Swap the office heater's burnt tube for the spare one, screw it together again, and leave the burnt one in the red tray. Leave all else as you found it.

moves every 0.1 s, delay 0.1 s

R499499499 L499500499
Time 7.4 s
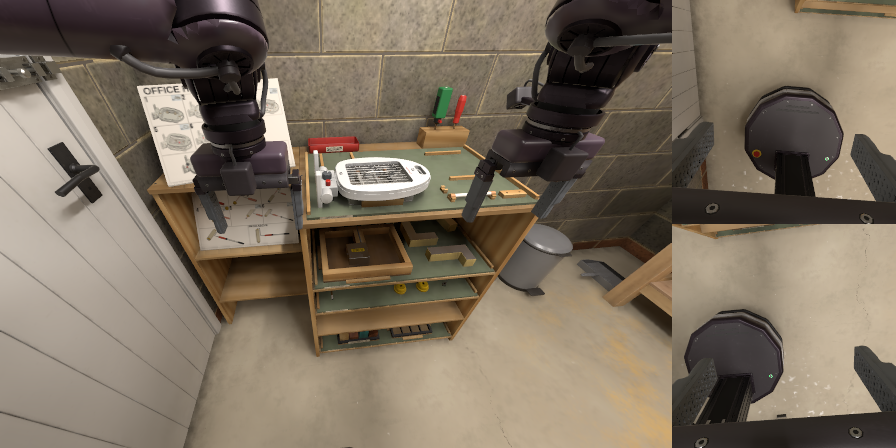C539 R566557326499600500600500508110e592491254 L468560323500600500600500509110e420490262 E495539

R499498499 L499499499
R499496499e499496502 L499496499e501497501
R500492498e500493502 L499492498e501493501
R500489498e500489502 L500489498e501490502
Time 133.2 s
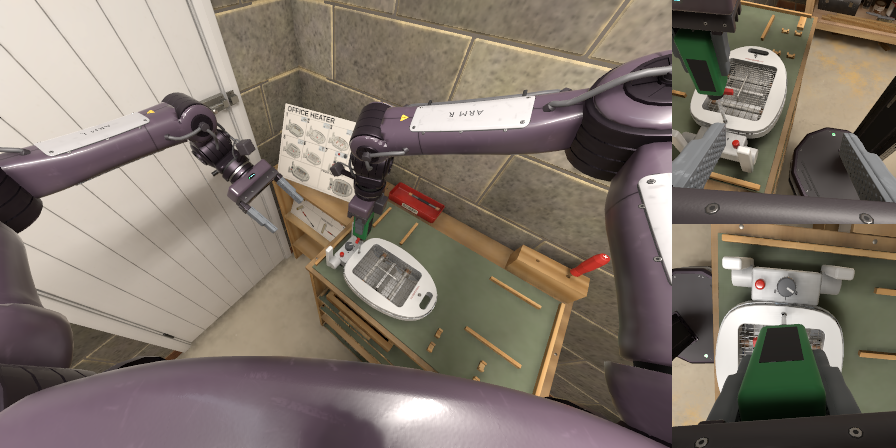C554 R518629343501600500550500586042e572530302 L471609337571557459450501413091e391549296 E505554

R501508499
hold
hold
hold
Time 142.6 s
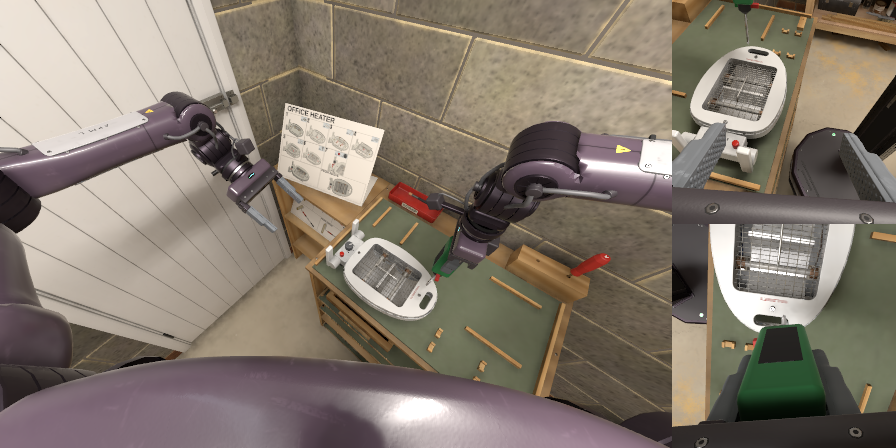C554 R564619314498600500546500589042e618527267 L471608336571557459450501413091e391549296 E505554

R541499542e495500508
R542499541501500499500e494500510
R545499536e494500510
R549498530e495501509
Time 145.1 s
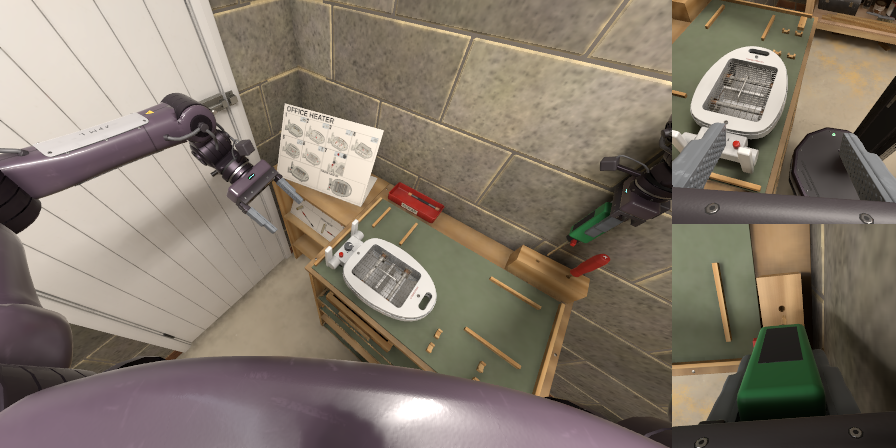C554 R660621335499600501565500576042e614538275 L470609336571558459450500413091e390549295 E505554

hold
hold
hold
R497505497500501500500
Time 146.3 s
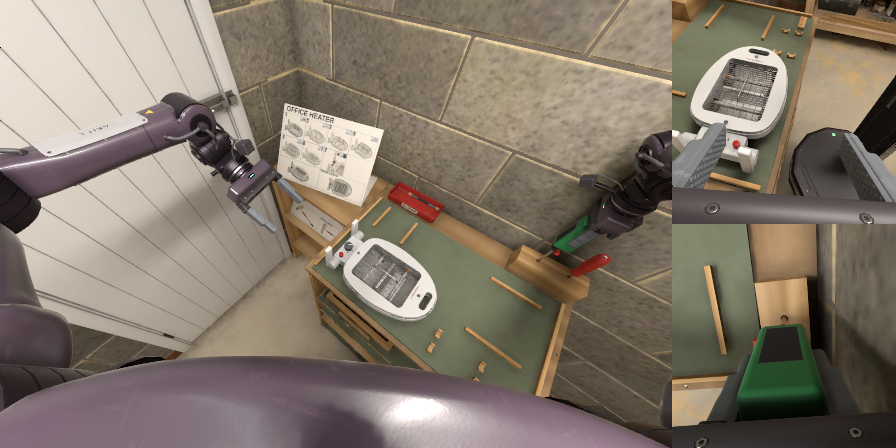C554 R659635335499600501565500576042e614546276 L470608336571558459450500413091e390549295 E505554

R497519497e493519509
R497514497
R497508497
R497502497
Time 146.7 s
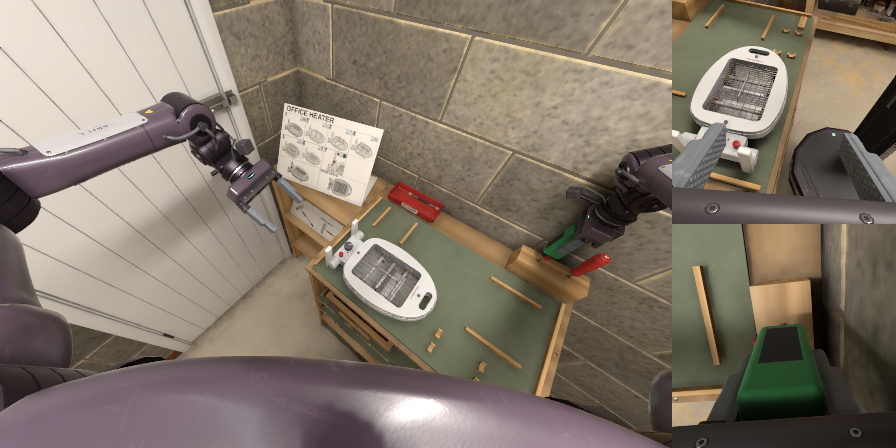C554 R659644335499600501565500576042e613552278 L470608336571558459450500413091e390549295 E505554

hold
hold
hold
hold
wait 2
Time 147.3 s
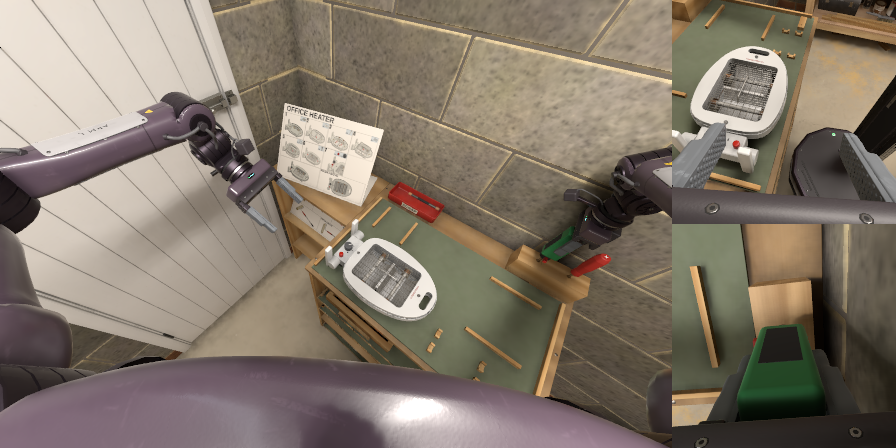C554 R659645335499600501565500576042e612553278 L470608336571558459450500413091e390549295 E505554

R496496497
hold
R497497497
hold
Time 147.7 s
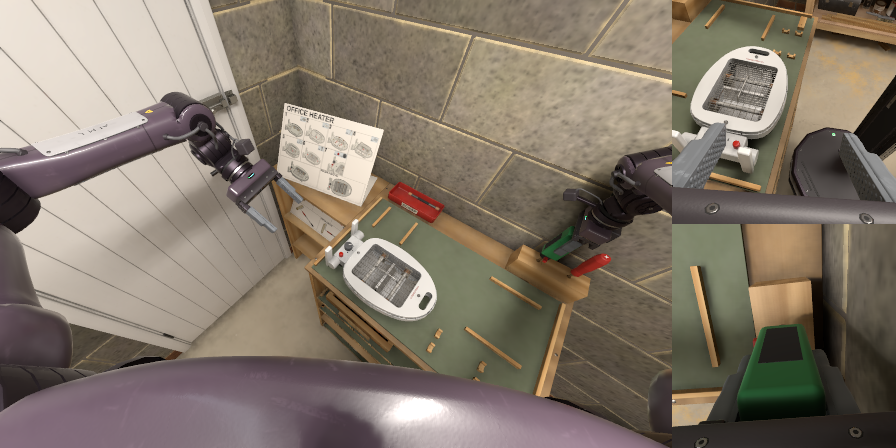C554 R659645335499600501565500576042e613552278 L470608336571558459450500413091e390549295 E505554

hold
R496498497500500500520
hold
R497498497
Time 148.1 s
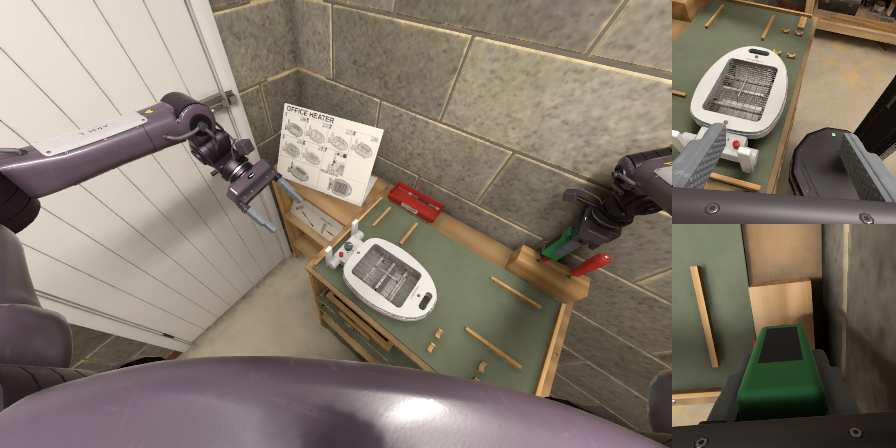C554 R659645335499600501565500576042e613552278 L470608336571558459450500413091e390549295 E505554

hold
hold
hold
R498495498
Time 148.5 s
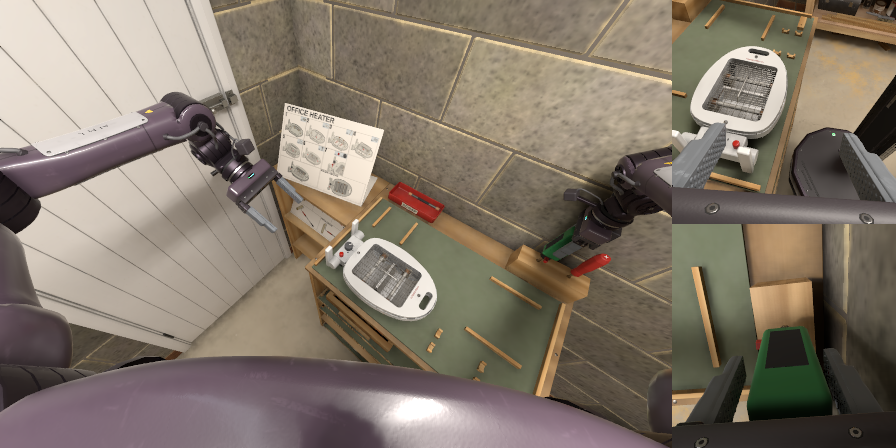C554 R659645335499600501565500576062e613553278 L471608336571557459450500413091e390549295 E505554

R498487498
R498476497
R498465496
R497459497
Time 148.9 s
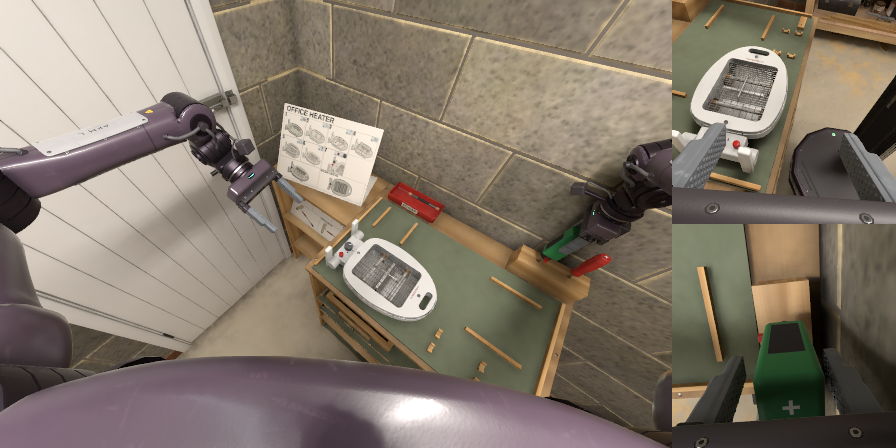C554 R659638335499600501565500576062e614549277 L471608336571557459450500413091e390549295 E505554

R496456497
R489462499
R475473502
R463484504
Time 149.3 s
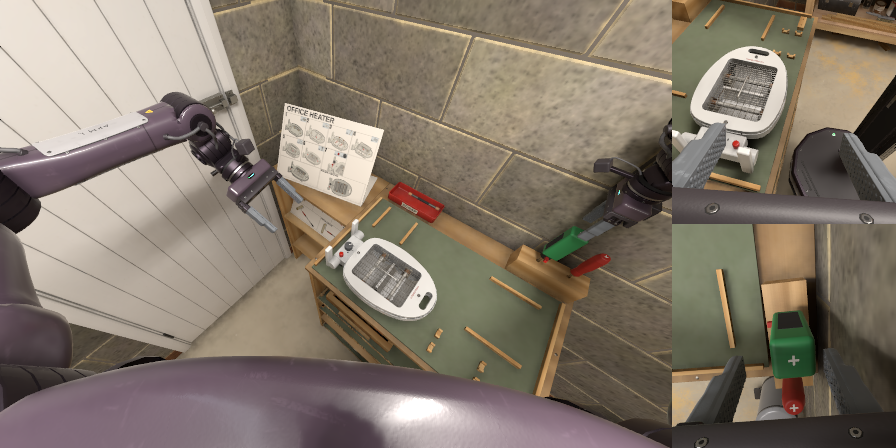C554 R656621336499600501565500576062e615540274 L471608336571557459450500413091e390549295 E505554

R457492504
R456497505
R458498505e500496498
R465498504
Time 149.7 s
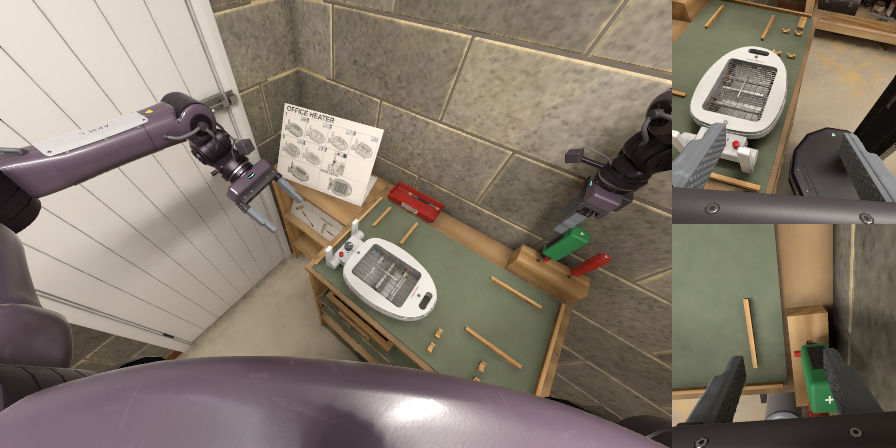C554 R638618339499600501565500576062e619537268 L471608336571557459450500413091e390549295 E505554

R476498503
R486499501
hold
R498499498
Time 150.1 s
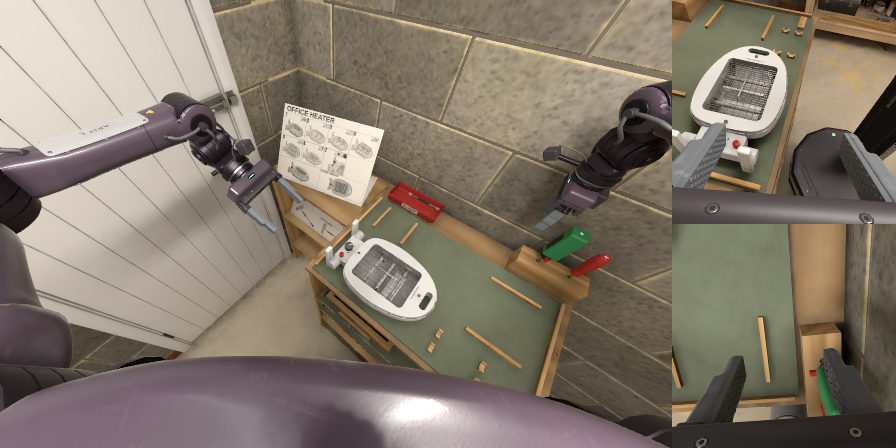C554 R629618340499600501565500576062e619536267 L471609336571557459450500413091e390549295 E505554

R499499498
hold
hold
R499499499
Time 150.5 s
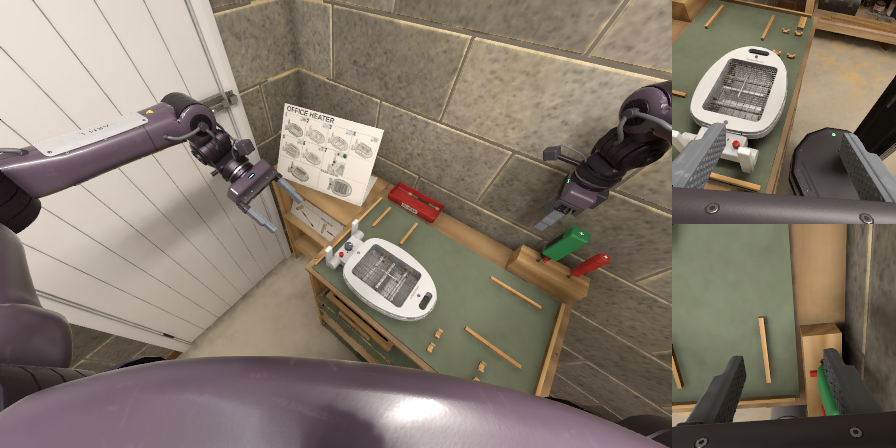C554 R629618340498600501565501576062e619536267 L471608336571557459450500413091e390549295 E505554

R500500500
hold
hold
hold
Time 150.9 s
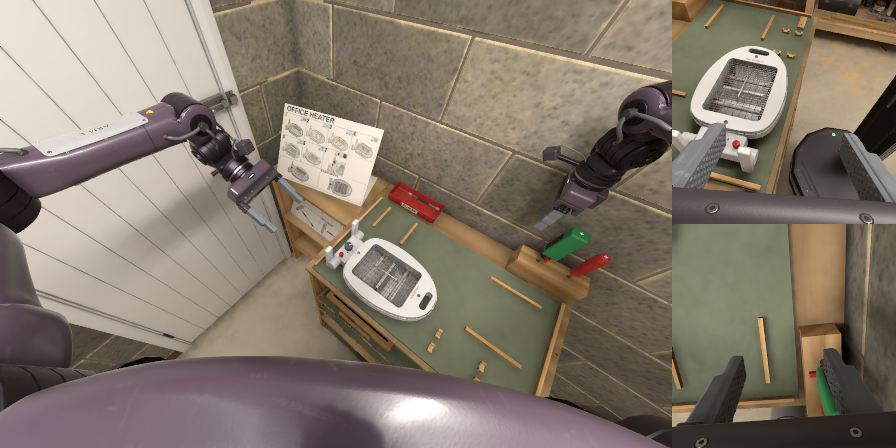C554 R630618340498600501565501576062e619536268 L471608336571557459450500413091e390549295 E505554

hold
hold
hold
hold
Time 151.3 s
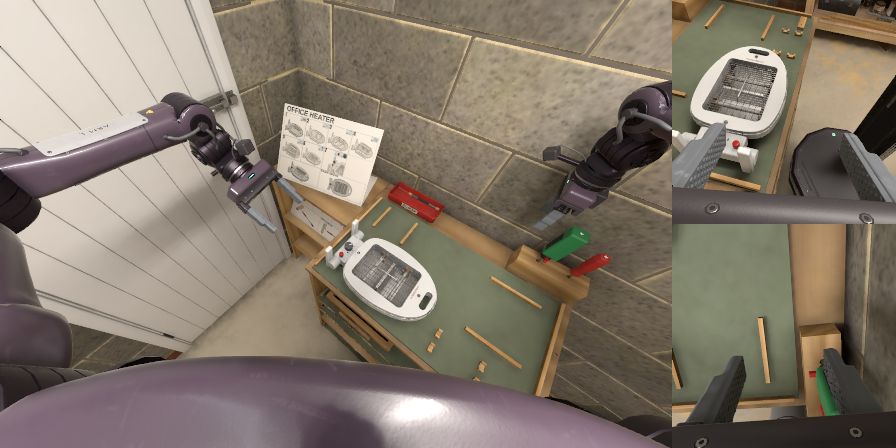C554 R630618340498600501565501576062e619536268 L471608336571557459450500413091e390549295 E505554

hold
hold
hold
hold
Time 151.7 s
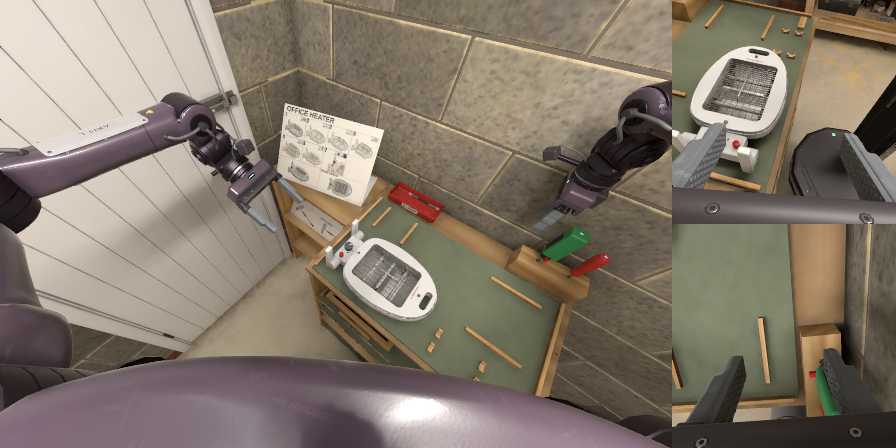C554 R630618340498600501565501576062e619536268 L471608336571557459450500413091e390549295 E505554

done
